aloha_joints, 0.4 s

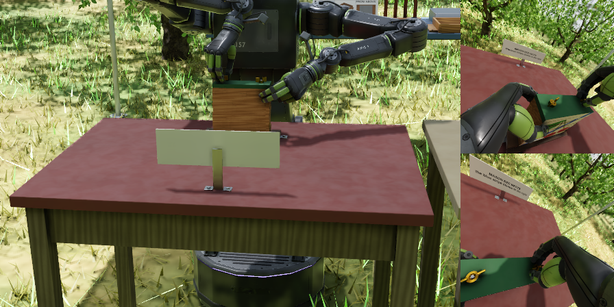R joints 115 18 -100 117 82 -101 129, 411 -50 183, 0 0 -100, 84 -54 0, 13, tips 15 33 124, 24 60 125, 7 61 125, -10 40 66, -22 39 60. L joints 77 69 -96 132 29 -19 122, 408 77 133, -2 -88 -48, -100 1 3, 49, tips 15 -15 124, 24 -79 125, 6 -79 125, -10 -43 56, -22 -42 50. Torso joints 349. Base. Camera 2342 302 616, -93 -16 -32, -17 99 -2
[1.339, 1.204, -1.673, 2.312, 0.514, -0.338, 2.124, 0.51, 0.015, -0.015, 0.124, 0.024, -0.079, 0.125, 0.006, -0.079, 0.125, -0.010, -0.043, 0.056, -0.022, -0.042, 0.050, 2.006, 0.306, -1.743, 2.044, 1.426, -1.765, 2.243, 0.13, 0.015, 0.033, 0.124, 0.024, 0.060, 0.125, 0.007, 0.061, 0.125, -0.010, 0.040, 0.066, -0.022, 0.039, 0.060, 0.349, 0.000, 0.000, 0.000]

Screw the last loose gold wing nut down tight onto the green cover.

[1.333, 1.202, -1.671, 2.313, 0.507, -0.342, 2.125, 0.36, 0.016, -0.050, 0.115, 0.022, -0.058, 0.122, 0.006, -0.061, 0.120, -0.010, -0.043, 0.056, -0.022, -0.042, 0.050, 2.086, 0.208, -1.839, 1.926, 1.602, -1.780, 2.463, 0.09, 0.017, 0.036, 0.124, 0.024, 0.060, 0.125, 0.006, 0.059, 0.124, -0.010, 0.040, 0.066, -0.022, 0.039, 0.060, 0.349, 0.000, 0.000, 0.000]
